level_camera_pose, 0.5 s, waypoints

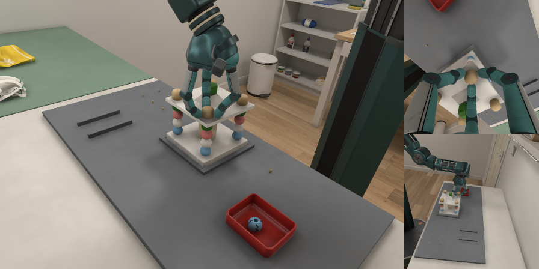R 25 275 506, -1 100 -1, -91 -1 42, 29, tips 0 -22 152, 20 11 152, -20 12 153. Base. Camera 429, 3 56 83, 100 -5 0
R506569376499600499409499542029t500500500i500500500m500500500 B500500500

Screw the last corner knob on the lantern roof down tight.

R506569376500600499413500550006t500512496i486492493m515492494
